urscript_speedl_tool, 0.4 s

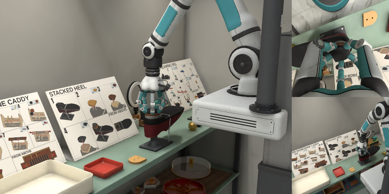R 28 431 1534, 0 100 1, -95 -1 31, 42, tips 0 -28 144, 27 -10 145, 17 23 144, -16 26 145, -29 -9 145. Camera 601, 0 24 97, 100 0 0

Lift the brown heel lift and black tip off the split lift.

speedl(in_tool([0.000, 0.000, 0.000, 0.00, 0.00, 0.00]), a=5)
rq_move(211)
set_thumb([0.000, -0.004, 0.005])
set_index([0.002, 0.001, 0.003])
set_middle([0.001, 0.002, 0.006])
set_ring([-0.001, 0.003, 0.004])
set_little([-0.001, 0.000, 0.004])
